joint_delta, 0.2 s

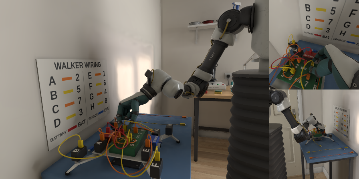R joints 1 25 102 -6 -64 89, 494 -419 102, 51 19 -84, 37 -93 1, 7, tips 14 31 125, 15 62 125, 6 44 74, -10 40 66, -22 39 60. Torso joints 399. Base. Camera 883 -24 324, -74 -65 -16, -66 75 -4

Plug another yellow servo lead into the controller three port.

R506501502507486494501t500500500i500500500m500500500r500500499l500500500 B500500500
